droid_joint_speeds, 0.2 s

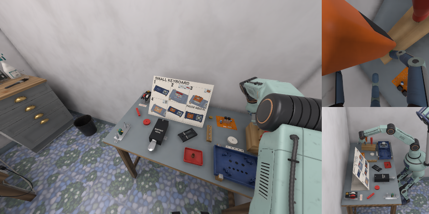R joints 25 40 63 -34 66 -84, 515 -398 126, -15 -57 -81, 23 78 -59, 74, tips 0 -45 147, 39 23 146, -39 23 146. Torso joints 211. Base. Camera 60 210 617, 75 0 -66, 0 -100 0

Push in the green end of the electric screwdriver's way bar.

[0.03, 0.04, -0.25, 0.23, 0.15, -0.17, 0.46, 0.000, -0.021, 0.000, 0.018, 0.012, 0.002, -0.014, 0.009, 0.000, 0.000, 0.000, 0.000, 0.00]
